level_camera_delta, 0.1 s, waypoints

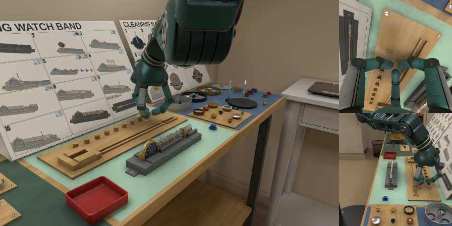R -47 270 704, 0 100 0, 69 0 -72, 12, tips 0 -14 136, 12 7 136, -12 7 136. Base. Camera 295, 1 35 94, 100 -3 0

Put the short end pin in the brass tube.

R498503505500500500497t500501500i499500500m501500500 B500500500
